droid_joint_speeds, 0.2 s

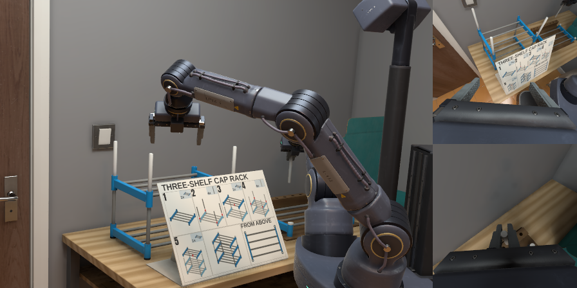R joints 92 34 -12 56 22 27 -16, -24 -923 220, -7 -71 -71, -100 9 1, 11. L joints -16 43 27 52 0 78 -57, 522 -104 423, -4 -65 -76, -100 6 0, 110. Torso joints 589. Base. Camera 631 1385 677, -14 -97 -17, -99 13 6

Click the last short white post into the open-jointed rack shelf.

[-0.32, -0.48, 0.06, 0.65, -0.11, -0.21, -0.13, 1.00, 0.00, 0.00, 0.00, 0.00, 0.00, 0.00, 0.00, 0.00, 0.000, 0.000, 0.000, 0.00]
